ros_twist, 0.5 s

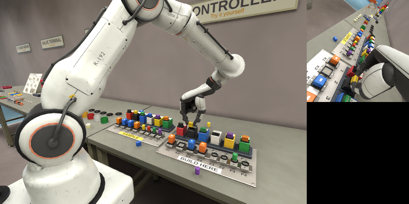R 571 -151 854, 1 2 -100, 7 100 3, 6, tips 21 47 176, 22 84 178, 9 64 89, -14 60 80, -31 59 72. Base. Camera -85 -353 1150, 82 51 -28, 52 -85 -4

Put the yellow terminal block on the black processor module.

twist: {linear: {x: 0.002, y: -0.006, z: -0.028}, angular: {x: -0.04, y: -0.03, z: 0.00}}
gripper: {position: 0.000}
thumb: {thumb_x: 0.000, thumb_y: 0.000, thumb_z: 0.000}
index: {index_x: 0.000, index_y: 0.000, index_z: 0.000}
middle: {middle_x: 0.000, middle_y: 0.000, middle_z: 0.000}
ring: {ring_x: 0.000, ring_y: 0.000, ring_z: 0.000}
little: {little_x: 0.000, little_y: 0.000, little_z: 0.000}
cmd_vel: {linear: {x: 0.000, y: 0.000}, angular: {z: 0.000}}
